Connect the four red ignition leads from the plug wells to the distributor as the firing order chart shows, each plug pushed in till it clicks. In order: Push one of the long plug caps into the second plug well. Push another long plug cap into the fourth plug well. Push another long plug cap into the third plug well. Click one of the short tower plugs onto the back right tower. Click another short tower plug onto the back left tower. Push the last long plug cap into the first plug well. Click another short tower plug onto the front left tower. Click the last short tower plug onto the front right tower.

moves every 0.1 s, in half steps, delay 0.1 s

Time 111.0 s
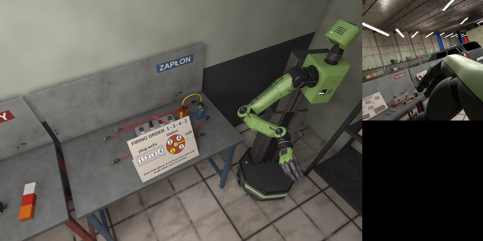C548 R631732370538540417432451445037t515521625i524573626m506573625r490541566e601754486

B496500482
B493500470
R497498505 B491500459
B489500450
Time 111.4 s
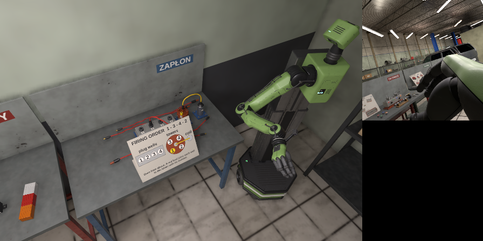C548 R619732379532540414428451451037t515521625i524573626m506573625r490541566e598754497

R497498501 B487500441
B485500433
B484501425
R501498504 B482501419
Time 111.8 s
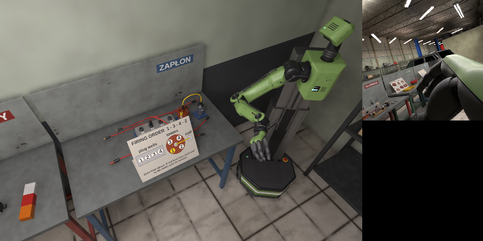C548 R597732399519540410421451462037t515521625i524573626m506573625r490541566e594754515

B481501416
B481501413
B481502411
B481502412
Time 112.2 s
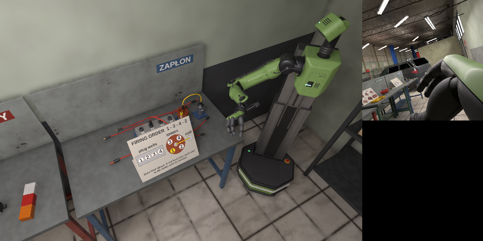C548 R567732442494540408414452484037t515521625i524573626m506573625r490541566e596753558

B482502416
B482502420
B483502425
B485501431
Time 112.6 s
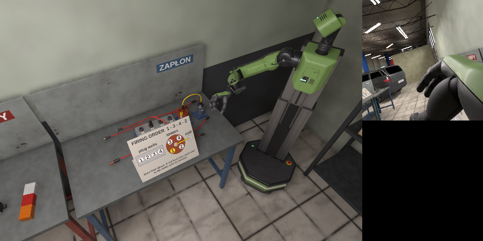C548 R551732484473540412413452505037t515521625i524573626m506573625r490541566e605753590

B486501439
B488501447
R501500496 B490501457
B492501467
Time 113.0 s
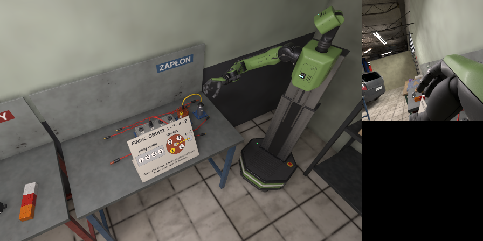C548 R546732511461540417414451517037t515521625i524573626m506573625r490541566e614753607

B494501478
B497501489
R500502496
hold
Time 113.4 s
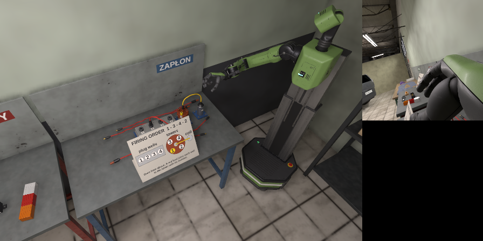C548 R545732523456540419416451522037t515521625i524573626m506573625r490541566e620754615

hold
hold
hold
hold
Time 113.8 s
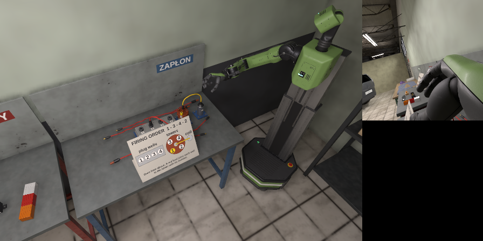C548 R545732522456540419415451522037t515521625i524573626m506573625r490541566e620754615

hold
B500500500
R500508500e500508500
R500520500e500522500
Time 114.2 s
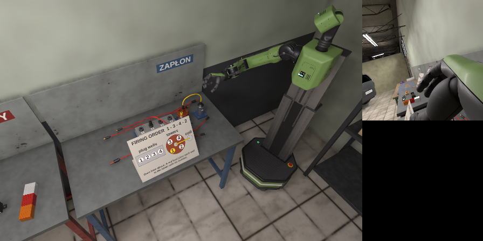C548 R545732522456540419415451522037t515521625i524573626m506573625r490541566e620755615

R500534500e500534500
R500546500e503542501
R500556500e503546501
R502554499e503546501
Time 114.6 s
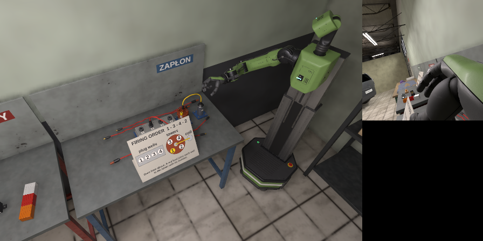C548 R545742522456540419415452522037t515521625i524573626m506573625r490541566e621764615

R503548501e503544501
R503544501e501542502
R500544500e500542500
R500546500e500544500
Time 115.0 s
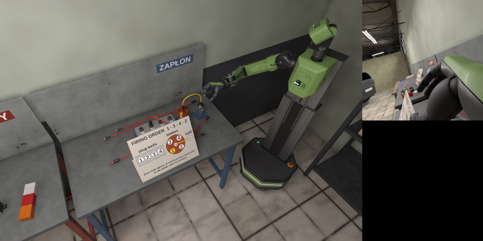C548 R545753522457540419415452522037t515521625i524573626m506573625r490541566e621774615

R502546499e500544500
R502542499e500542500
R502532499e497540499
R500520500e496526502
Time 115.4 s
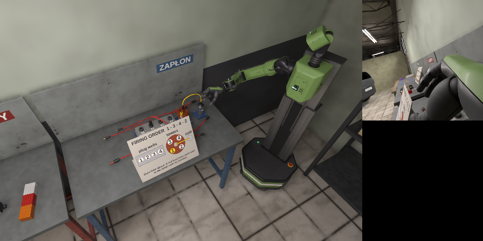C548 R545761522456540419415452522037t515521625i524573626m506573625r490541566e621781615

hold
hold
R502500499
hold
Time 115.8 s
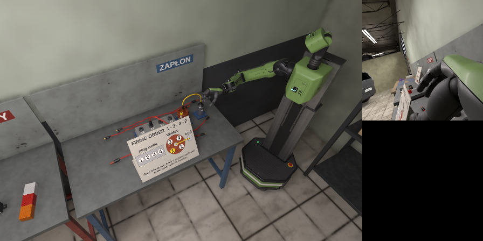C548 R545762522456540419415451522037t515521625i524573626m506573625r490541566e620785615

hold
R486482504500508500500
R472466510503518501500
R460464524509524500500
R451472537514528498500
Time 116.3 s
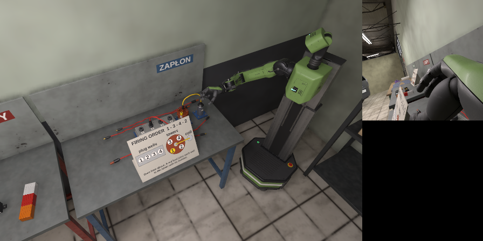C548 R542759523451540423417451527037t515521625i524573626m506573625r490541566e618785612

R449480547517530495500
R453490552518530492500
R456496554519530489500
R458500558520528487500
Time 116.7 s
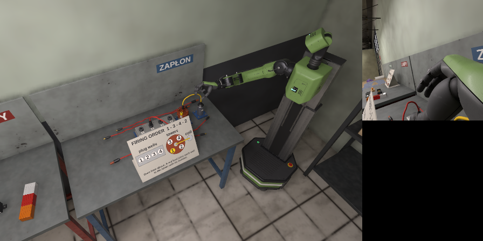C548 R531755533438551440422450538037t515521625i524573626m506573625r490541566e613782607

R463506560519528485500
R467508563519526483500
R469512564517526484500
R474516564516524482500
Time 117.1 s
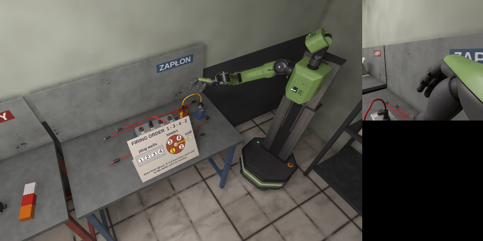C548 R522757547435566462425453547037t515521625i524573626m506573625r490541566e609779604

R478520564516524477500
R482522563515524476500
R486528563514522476500
R489530564513522475500
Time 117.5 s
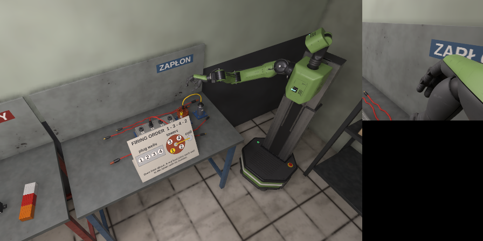C548 R517763563443581484427460556037t515521625i524573626m506573625r490541566e606775603

R493532562510522474500
R498538560510520474500
R501542556509520472500
R505546555507520471500
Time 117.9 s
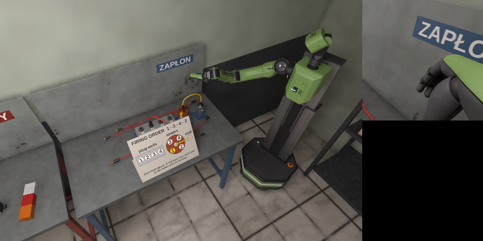C548 R516772577459591499430470565037t515521625i524573626m506573625r490541566e604772601

R507550551505520472500
R510556548505520472500
R513564544502520471500
R514570542502520471500
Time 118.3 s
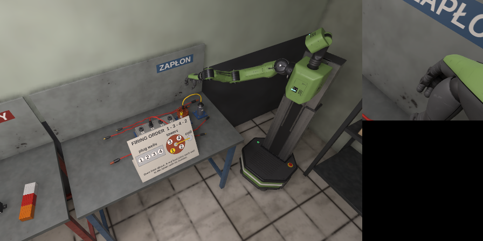C548 R519784588481598506435483574037t515521625i524573626m506573625r490541566e603772600

R518578536500518471500
R521586532499520472500
R526592528499520472500
R528594523498518477500
